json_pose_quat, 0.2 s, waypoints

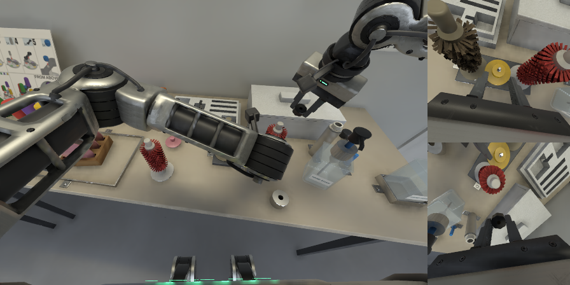R 441 -236 186, 31 -1 -95, 68 70 21, 29. L 383 -107 71, 62 -9 -78, -15 -99 0, 44. Base. Head -1 50. Camera 117 -1 434, 64 -1 -76, -2 -100 0
{"right": {"position": [0.441, -0.236, 0.186], "rotation": [0.146, 0.384, 0.910, 0.056], "gripper": 0.029}, "left": {"position": [0.383, -0.107, 0.071], "rotation": [0.024, 0.941, -0.069, 0.330], "gripper": 0.044}, "base": [0.000, 0.000, 0.000], "head": [-0.017, 0.871]}

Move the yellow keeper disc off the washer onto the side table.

{"right": {"gripper": 0.015}, "left": {"position": [0.399, -0.109, 0.049], "rotation": [0.026, 0.941, -0.068, 0.332]}}
